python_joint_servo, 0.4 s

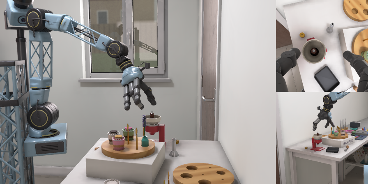R joints 15 -2 -21 117 -10 32 100, 536 -383 202, 39 -38 -84, -65 -76 5, 100, tips 0 -63 176, 30 124 157, 0 61 178, -30 121 160. Torso joints 303. Camera 222 -1555 417, 23 96 -14, 97 -23 -1
arm.servo_j([0.258, -0.036, -0.375, 2.047, -0.173, 0.564, 1.752])
arm.gripper.move(0.100)
arm.move_thumb(0.000, -0.063, 0.176)
arm.move_index(0.030, 0.124, 0.157)
arm.move_middle(0.000, 0.061, 0.178)
arm.move_ring(-0.030, 0.121, 0.160)
torso.move(0.303)

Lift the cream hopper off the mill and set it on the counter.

arm.servo_j([0.251, 0.001, -0.375, 2.079, -0.113, 0.468, 1.679])
arm.gripper.move(0.101)
arm.move_index(0.030, 0.124, 0.158)
arm.move_ring(-0.030, 0.125, 0.156)
